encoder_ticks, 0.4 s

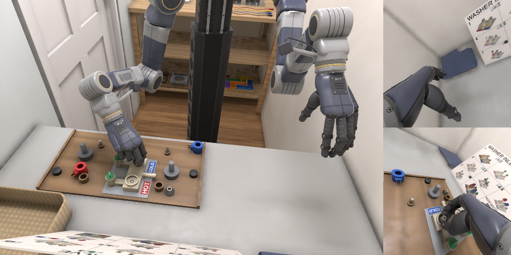R joints 73 17 -38 97 48 -92 -53, 419 -338 56, 1 9 -100, 87 50 6, 10, tips 15 34 124, 25 59 126, 6 59 125, -10 42 60, -22 41 53. L joints -14 51 -2 89 -7 -103 11, 582 81 256, 1 -1 -100, -100 2 -1, 96, tips 15 12 123, 21 -106 124, 4 -106 125, -13 -107 122, -28 -104 102. Torso joints 602. Base. Camera 965 -286 657, -73 15 -67, 17 99 4
2880,2246,1611,3156,2597,1002,1446,10,15,34,124,25,59,126,6,59,125,-10,42,60,-22,41,53,1887,2631,2023,3061,1970,875,2177,96,15,12,123,21,-106,124,4,-106,125,-13,-107,122,-28,-104,102,602,0,0,2048

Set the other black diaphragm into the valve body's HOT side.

2799,2226,1595,3251,2454,1073,1708,23,15,28,124,24,66,125,6,66,124,-10,41,63,-21,39,59,1887,2632,2023,3060,1970,876,2176,96,15,12,123,21,-106,124,4,-106,125,-13,-107,122,-28,-104,102,602,0,0,2048
